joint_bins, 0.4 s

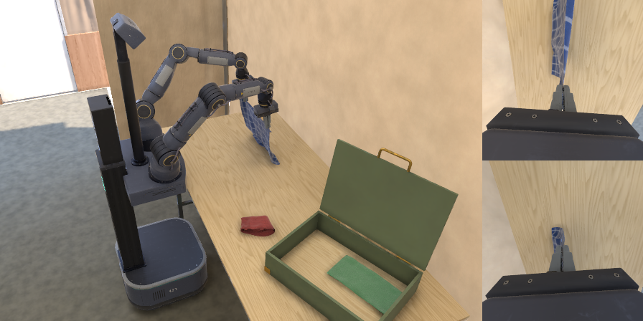R joints -7 39 8 67 -27 74 -69, 589 -165 271, 12 0 -99, -99 2 -12, 2. L joints -11 42 13 63 -30 78 -65, 593 108 284, 12 -1 -99, -99 3 -12, 2. Torso joints 517. Base. Camera -261 -1793 1387, 32 74 -59, 92 -40 0

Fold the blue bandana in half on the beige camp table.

132 104 128 196 132 103 142 11 134 102 128 203 135 101 147 13 128 128 128 128
